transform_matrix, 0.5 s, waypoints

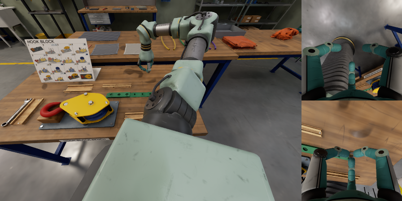R 249 -654 942, -1 0 -100, -99 -10 1, 12, tips 0 -15 132, 12 6 132, -12 6 132. L 415 408 1055, 0 0 -100, 100 9 0, 57, tips 0 36 138, 32 -18 138, -32 -18 138. Base. Head -73 50. Camera 45 -74 1352, 19 -61 -77, -96 -29 0
right matrix: 0.104 -0.995 -0.007 0.249 -0.995 -0.104 -0.002 -0.654 0.001 0.007 -1.000 0.942; gripper: 0.012; thumb: 0.000 -0.015 0.132; index: 0.012 0.006 0.132; middle: -0.012 0.006 0.132
left matrix: -0.093 0.996 -0.001 0.415 0.996 0.093 -0.003 0.408 -0.003 -0.001 -1.000 1.055; gripper: 0.057; thumb: 0.000 0.036 0.138; index: 0.032 -0.018 0.138; middle: -0.032 -0.018 0.138
base: 0.000 0.000 0.000
head: -1.274 0.874

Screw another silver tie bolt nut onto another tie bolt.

right matrix: 0.680 -0.733 0.000 0.371 -0.733 -0.680 0.004 -0.575 -0.003 -0.002 -1.000 0.947; gripper: 0.000; thumb: 0.000 -0.011 0.130; index: 0.007 0.003 0.128; middle: -0.008 0.005 0.130
left matrix: -0.093 0.996 0.000 0.415 0.996 0.093 -0.004 0.409 -0.004 -0.001 -1.000 1.055
head: -1.273 0.874
